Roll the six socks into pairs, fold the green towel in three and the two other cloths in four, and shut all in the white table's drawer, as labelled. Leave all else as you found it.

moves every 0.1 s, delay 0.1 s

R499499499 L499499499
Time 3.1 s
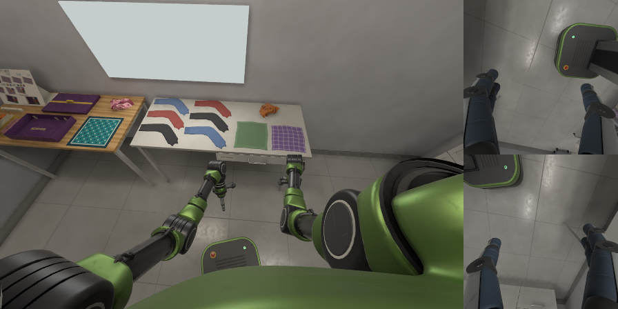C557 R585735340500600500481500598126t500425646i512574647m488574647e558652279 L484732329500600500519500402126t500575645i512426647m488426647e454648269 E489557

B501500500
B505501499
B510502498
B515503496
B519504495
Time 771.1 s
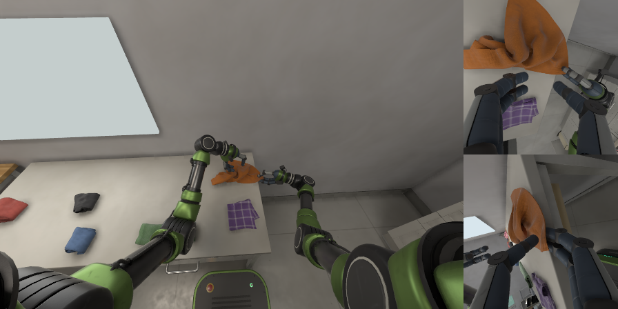C549 R542694379419550530547587482002t500489645i512511647m488507647e567649283 L507664377533594507592466519040t500529646i512472647m488472647e454644289 E497549

R501502498501504500500t500505500i500495500m500494499
R501501498t500505500i500494500
Rt500506499i500494499
Rt500502499i500494500
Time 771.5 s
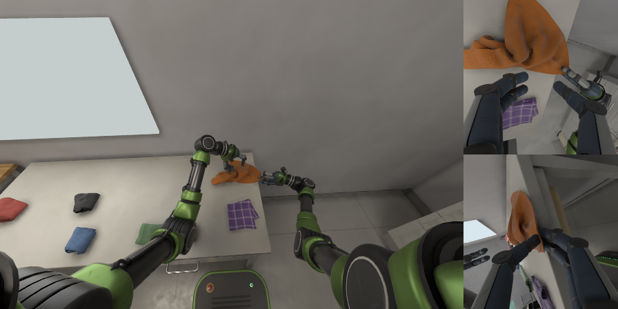C549 R542695379420550534546587481000t500492646i512506647m488505648e567650281 L507664377533594507592466519040t500529646i512472647m488472647e454644289 E497549

Rt500506497i500496498m500494497
Rt500512494i500492496m500490495
R499499499t500517492i500489494m500487494
hold
Rm500487494
R499497499 L496498499
R498494499 L491497498500500499500
R497490499500500499500 L485495498501499498500
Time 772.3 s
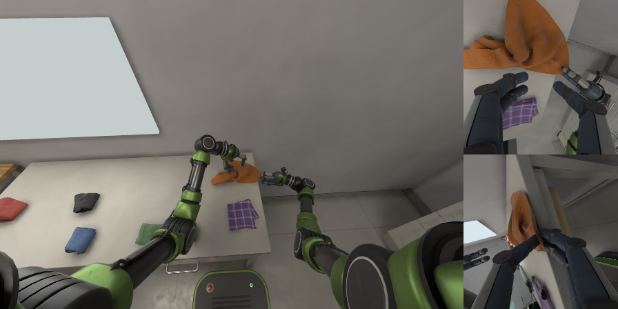C549 R542695379420550534546587481000t500493646i512505647m488504647e567650281 L506664377533594507592466519040t500529646i512472647m488472647e454644289 E497549

R495486500500500498500 L479494497501498496500
R494483500499500498500 L475493497501498496500
R493482500499500498500 L473492496501498496500
R493481499499500498500 L473492496501498496500
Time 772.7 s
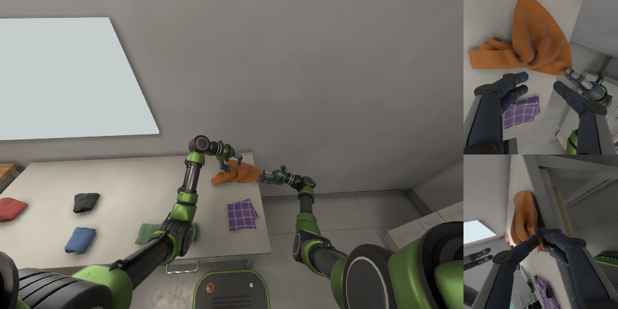C549 R541691379421551534547586480000t500493646i512505647m488504647e566651279 L501662376536593508590463520040t500529646i512472647m488472647e451645287 E497549

R493481500500500498500 L474493496501498496500
R492480499500500498500 L474493496501498496500
R491480499500499497500 L474492496501498495500
R490479499500499497500 L474492496501498495500
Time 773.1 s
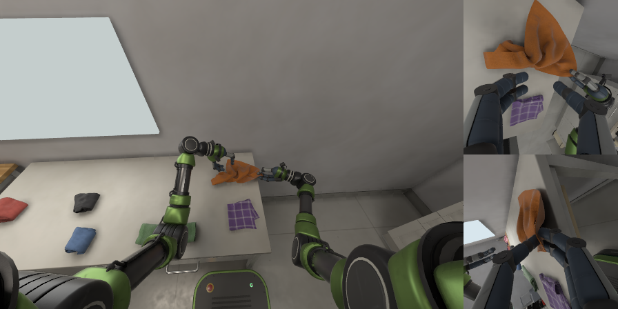C549 R539686379422553533549585480000t500493646i512505647m488504647e564652277 L492660375540591511588458522040t500529646i512472647m488472647e447647285 E497549

R490478500500498496500 L474493495501498494500
R488478500500498496500 L474493495502498494500
R487477500500497496500 L473493495502498494500
R485477500500497496500 L473492495502498494500
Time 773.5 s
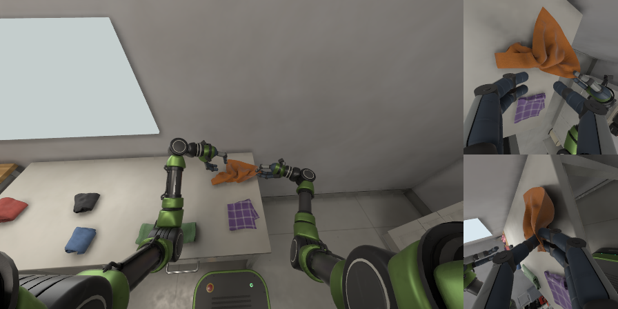C549 R536678379424557532554582480000t500493646i512505647m488504647e563653275 L483657374547587513584451523040t500529646i512472647m488472647e443648282 E497549

R485476500500497496500 L473492494502498494500
R484476500500498496500 L473493494502498494500
R484476500500498496500 L474493494502498494500
R484476500500497496500 L475493494502498494500
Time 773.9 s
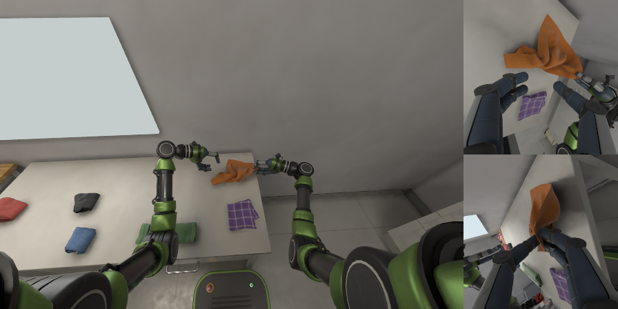C549 R531671379426560529558580482000t500493646i512505647m488504647e562653276 L475655373552584516581446524040t500529646i512472647m488472647e440649280 E497549

R483475500500497495500 L476493494502498493500
R483475500500497495500 L477493494502498493500
R484475499500498496500 L478494494502498494500
R484475499500498496500 L479494494502498494500
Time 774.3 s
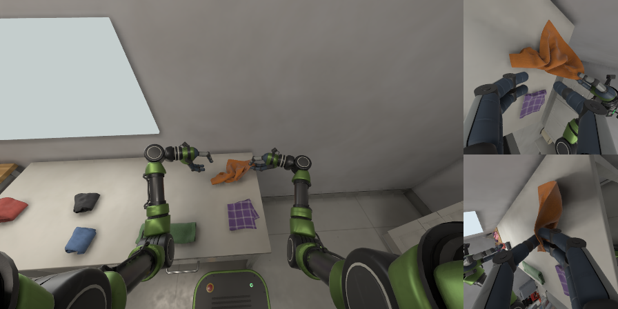C549 R525663380429565527563576484000t500493646i512505647m488504647e560652278 L466653371558579520575439525040t500529646i512472647m488472647e436650276 E497549

R486475499500498496500 L481494494502498494500
R486475499500497496500 L483494494502498494500
R487475499500497496500 L485494494501499494500
R487475499500497496500 L486495495501499495500
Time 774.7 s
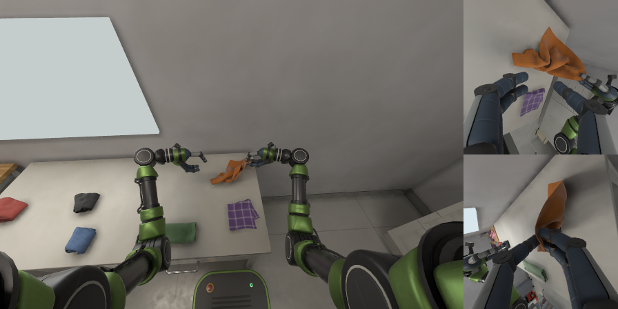C549 R521656380431568525567573485000t500493646i512505647m488504647e559651280 L461651370562575523571434525040t500529646i512472647m488472647e435651275 E497549

R488475498501497496500 L488495495500501495500
R489475497501496496500 L488495495500501495500
R489474496501496496500 L488495495500502495500
R489474496501496496500 L489496495500502496500
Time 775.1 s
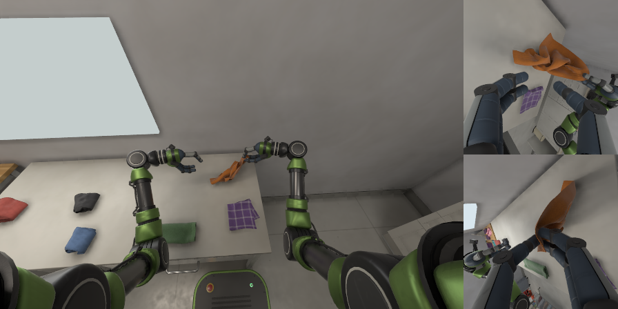C549 R517648379434571523570570488000t500493646i512505647m488504647e558650283 L457649368567571523566429524040t500529646i512472647m488472647e433651274 E497549

R489474495501497496500 L489496495500502496500
R489474494501497496500 L490496495500502496500
R489474493501497496500 L490496495500501495500
R490474493501496496500 L491496495501501495500
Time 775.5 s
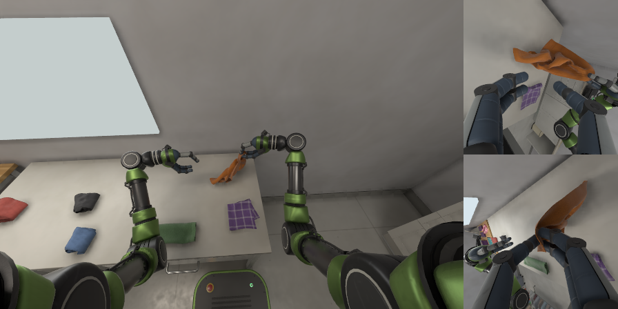C549 R513640378436574521574567491000t500493646i512505647m488504647e557648287 L453648367571567521563426523040t500529646i512472647m488472647e431651274 E497549

R490474493501496496500 L492496495501501495500
R491473493500496496500 L493496495500502496500
R492474493500497496500 L493496495500502496500
R493474493501497496500 L494496495500502496500
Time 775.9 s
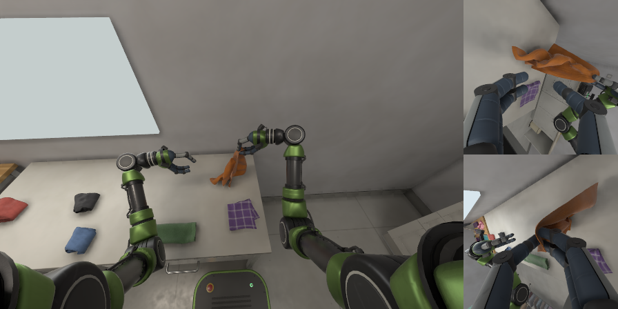C549 R510631376439577519578563495000t500493646i512505647m488504647e556646292 L450647366575563521559423522040t500529646i512472647m488472647e430651274 E497549

R493475492501497496500 L495497495500502495500
R494474491501496497500 L496497496500502495500
R495475491501496497500 L497496496500502496500
R497475491501496497500 L498496496500502496500
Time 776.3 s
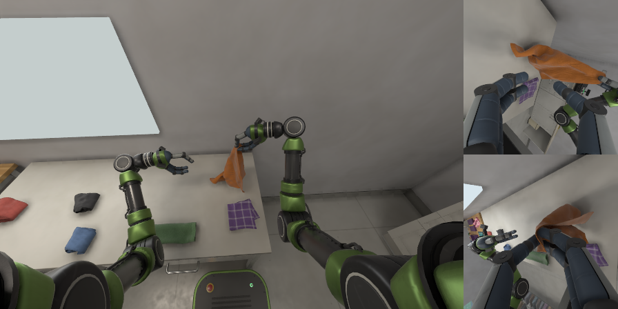C549 R508622373442580517581559499000t500493646i512505647m488504647e554643298 L448646364579559519555419521040t500529646i512472647m488472647e429650274 E497549

R497475491501496498500 L498496495500502497500
R497475490501496498500 L499497495500502497500
R497475489500496498500 L499497495500502497500
R497475487501496498500 L499497495500503497500
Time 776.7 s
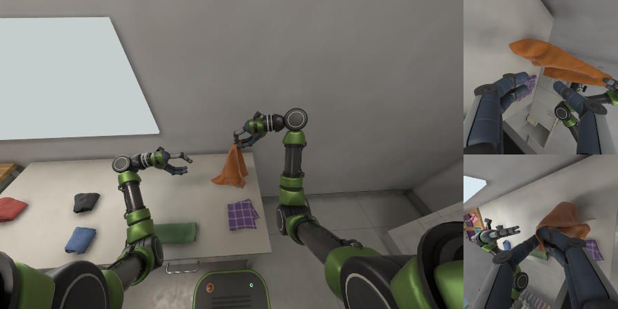C549 R507615371443581516582557503000t500493646i512505647m488504647e554640301 L448645363581556517553417520040t500529646i512472647m488472647e428650274 E497549

R498475486501496498500 L498497495499503497500
R498476486501496498500 L499497496499503497500
R499476486501496498500 L499497496499502497500
R499476485500496498500 L500497496500502497500
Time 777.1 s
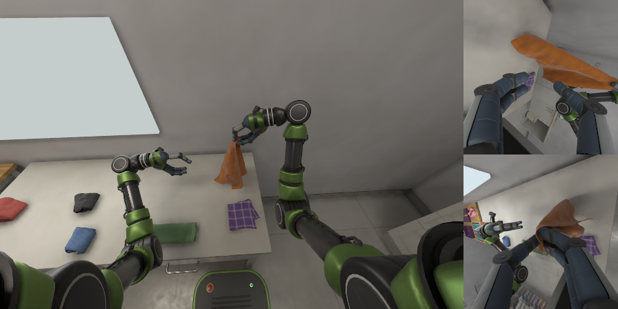C549 R505606367445582514583555508000t500493646i512505647m488504647e553636306 L447644362584553514550415518040t500529646i512472647m488472647e428650275 E497549

R499475484500496498500 L500497495500502497500
R500478485 L500497495500502497500
R500482488501497499500 L500498496500502497500
R501489491
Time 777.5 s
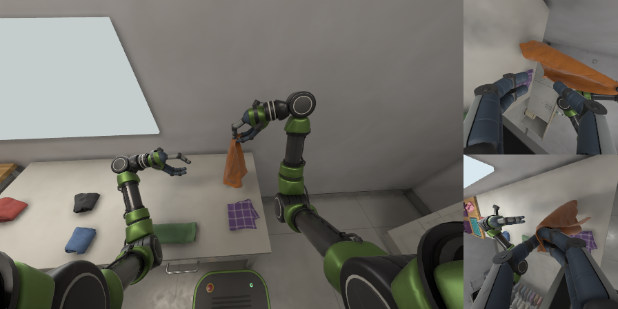C549 R505599362446583512584553511000t500493646i512505647m488504647e552633310 L447643361586550512548414518040t500529646i512472647m488472647e428650275 E497549

hold
hold
R500499499
hold
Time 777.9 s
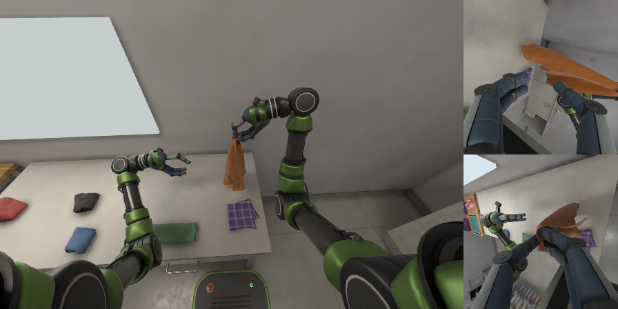C549 R505597360446584512584552513000t500493646i512505647m488504647e552632310 L447643360587549511546413517040t500529646i512472647m488472647e427650275 E497549

hold
hold
R501499499
R502499499
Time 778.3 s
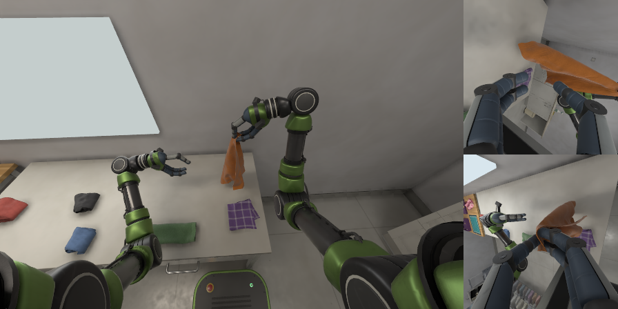C549 R505597361446584512584552513000t500493646i512505647m488504647e552632311 L447643360587549511547413517040t500529646i512472647m488472647e427650275 E497549

L501500499
hold
hold
L501499499
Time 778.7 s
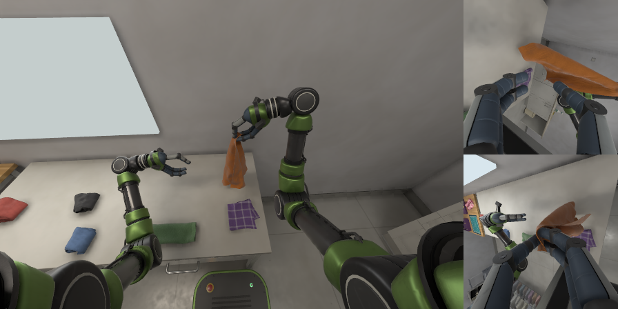C549 R505597361446584512584552513000t500493646i512505647m488504647e552632311 L447643360587549511547413517040t500529646i512472647m488472647e427650275 E497549

hold
hold
hold
hold
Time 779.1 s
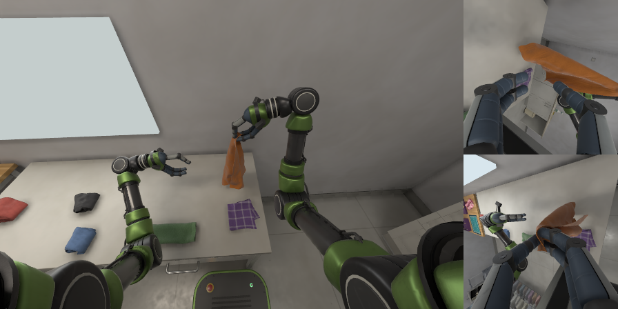C549 R505597361446584512584552513000t500493646i512505647m488504647e552632311 L447643360587549511547413517040t500529646i512472647m488472647e428650275 E497549

hold
hold
hold
hold
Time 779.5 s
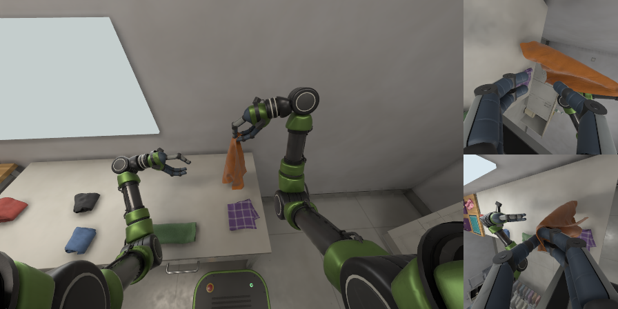C549 R505597361446584512584552513000t500493646i512505647m488504647e552632311 L447643360587549511547413517040t500529646i512472647m488472647e428650275 E497549

hold
hold
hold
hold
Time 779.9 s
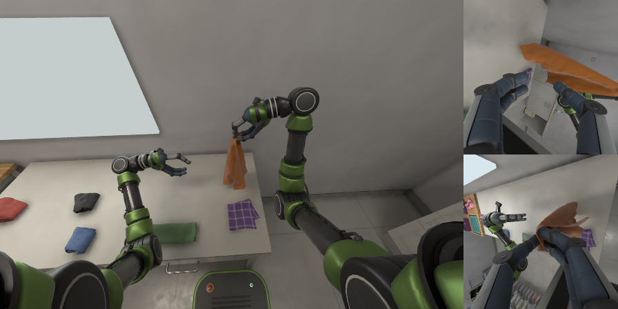C549 R505597361446584512584552513000t500493646i512505647m488504647e552632311 L447643360587549511547413517040t500529646i512472647m488472647e428650275 E497549

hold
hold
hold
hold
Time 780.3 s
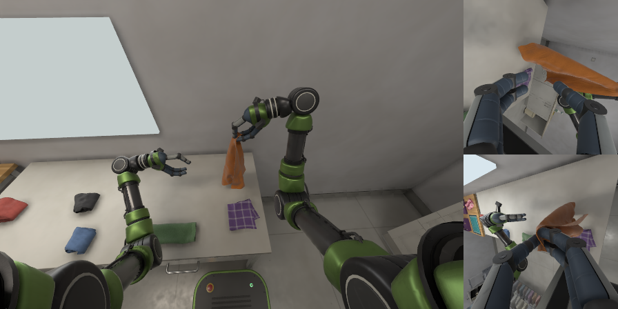C549 R505597361446584512584552513000t500493646i512505647m488504647e552632311 L447643360587549511547413517040t500529646i512472647m488472647e428650275 E497549

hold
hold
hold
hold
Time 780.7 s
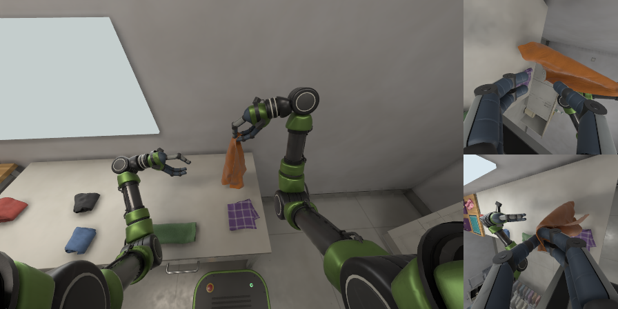C549 R505597361446584512584552513000t500493646i512505647m488504647e552632311 L447643360587549511547413517040t500529646i512472647m488472647e428650275 E497549

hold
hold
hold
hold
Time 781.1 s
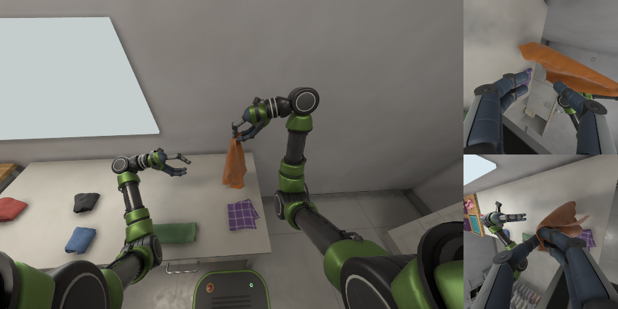C549 R505597361446584512584552513000t500493646i512505647m488504647e552632311 L447643360587549511547413517040t500529646i512472647m488472647e428650275 E497549

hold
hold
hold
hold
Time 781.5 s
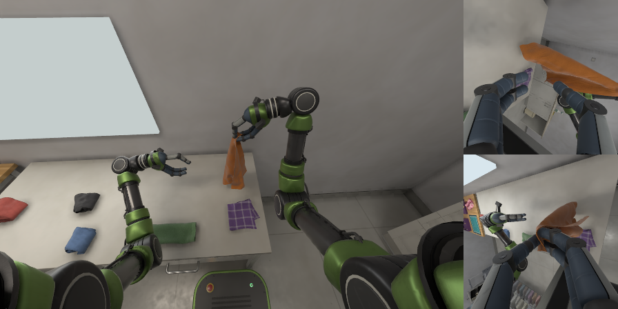C549 R505597361446584512584552513000t500493646i512505647m488504647e552632311 L447643360587549511547413517040t500529646i512472647m488472647e428650275 E497549

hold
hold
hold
L502500496497500498500
R501497498 L503502493494499496500
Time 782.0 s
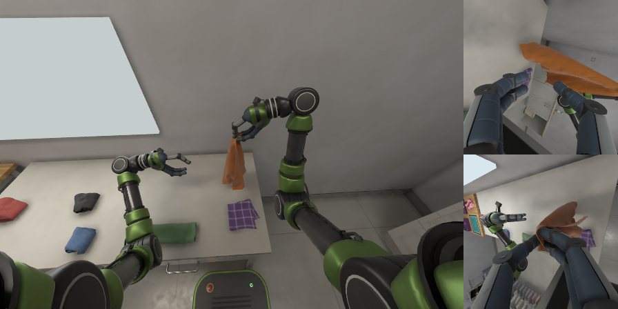C549 R505597361446584512584552513000t500493646i512505647m488504647e552632311 L447643360587549511547413517040t500529646i512472647m488472647e428650275 E497549

R501495498 L505503490490498493500
R501493498 L507504488487497492500
R500493499 L508504487486497490500
R500494499 L510505487485497490500
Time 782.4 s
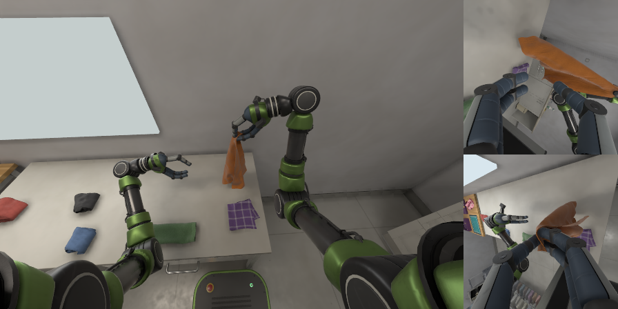C549 R505595360446583512584552513000t500493646i512505647m488504647e552631312 L449644357590542507538413530040t500529646i512472647m488472647e429652271 E497549

R500494499 L510505487486497490500
R501494499 L511505487485497490500
R501494499 L512505487486497490500
R501494499 L513505488485497490500
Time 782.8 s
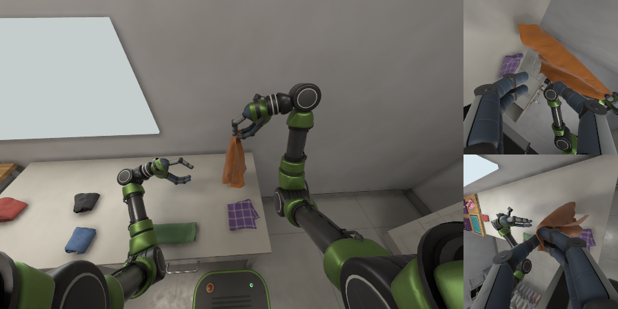C549 R505593361446584512584552513000t500493646i512505647m488504647e552630313 L453646353595532504527415546040t500529646i512472647m488472647e432654265 E497549

R500495499 L514505489485497490500
R500495499 L514504489485497490500
R500495499 L515504489486497490500
R501495498 L515504489486497490500
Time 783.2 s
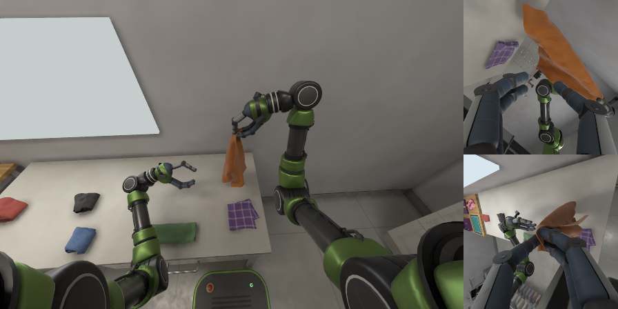C549 R505592361446584512584552512000t500493646i512505647m488504647e552629314 L457647350597523503517421559040t500529646i512472647m488472647e435655260 E497549

R501495498 L516504489486497489500
R501495498 L517504490485497489500
R500495499 L517504490485497490500
R500496499 L518504491485497490500
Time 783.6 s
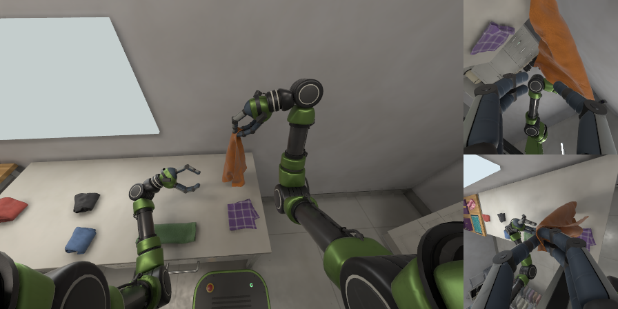C549 R505590361446583512584552513000t500493646i512505647m488504647e552628315 L462649346599510503504432573040t500529646i512472647m488472647e440657252 E497549

R500496499 L518504490485497490500
L518504491486497490500
R501497499 L518503491486497490500
R501497499 L519504492486497490500
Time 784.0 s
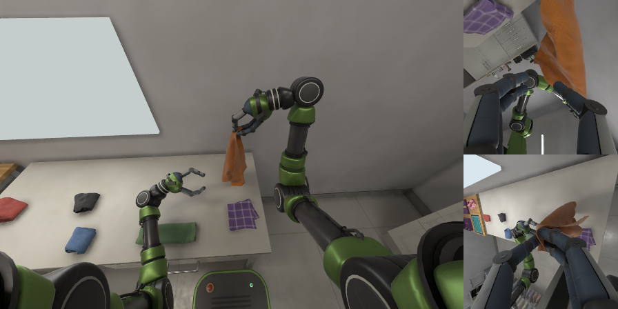C549 R505589361446584512584552513000t500493646i512505647m488504647e552628315 L468650344600501505496444583040t500529646i512472647m488472647e442658246 E497549

R501497499 L519504492485497490500
R500497498 L520503492485497490500
L520503492485497490500
R500497498 L520503493486497490500
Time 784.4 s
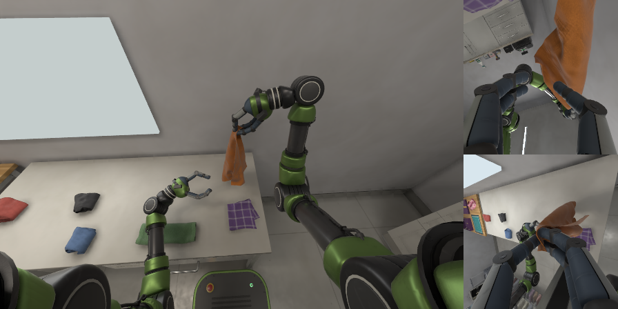C549 R505589361446584512584552512000t500493646i512505647m488504647e552627316 L474651342599491509488460591040t500529646i512472647m488472647e445658239 E497549

L521503493486497490500
L522503494486497490500
R500498499 L524503494486497491500
L525503494487497491500
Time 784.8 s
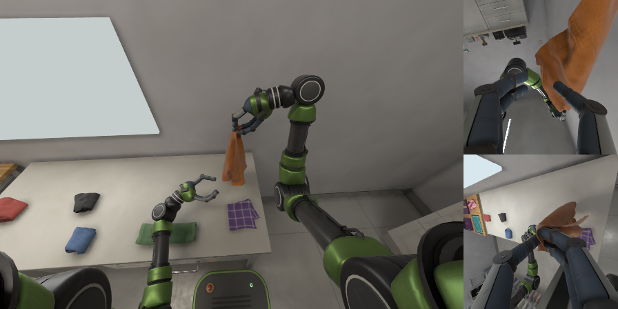C549 R505588361446584512584552513000t500493646i512505647m488504647e552627316 L481652340597481515481477595040t500529646i512472647m488472647e446657231 E497549

R500498499 L526502494487497491500
L526502495488498491500
L523502496489498493500
L517501497492498495500
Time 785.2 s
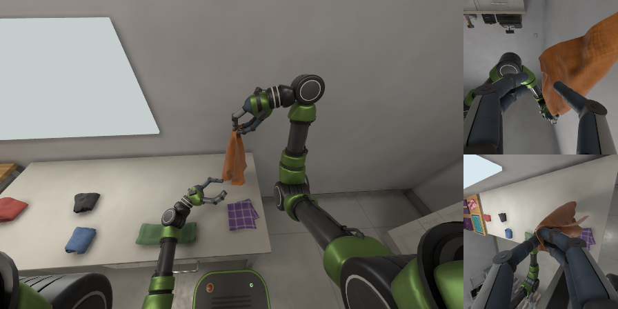C549 R505588361446583512584552513000t500493646i512505647m488504647e552627316 L489652339594474521477494597040t500529646i512472647m488472647e445656225 E497549

L510500498
hold
hold
L500500499500500500500
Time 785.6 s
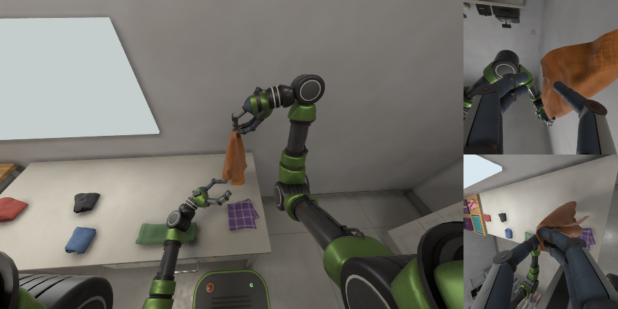C549 R505588361446583512584552513000t500493646i512505647m488504647e552627316 L493653339593472524475500597040t500529646i512472647m488472647e444656223 E497549

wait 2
L504498501t500497499i500502499m500502499
L509496502t500493498i500505499m500505499
L512495504t500497499i500502499m500502499
L514495504t500494499i500505499m500505499
L513496504t500502501i500499501m500499501
